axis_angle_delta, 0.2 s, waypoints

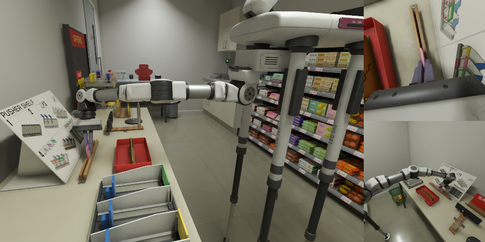R 904 -16 29, -4 42 -91, 100 9 -1, 5. Base. Camera 655 819 404, -17 -94 -30, -98 17 3

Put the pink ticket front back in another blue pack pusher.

position: 0.0 0.0 0.6; rotation: 0.81 -0.58 -0.03 0.6; gripper: 0.0
base: 0.0 0.0 0.0
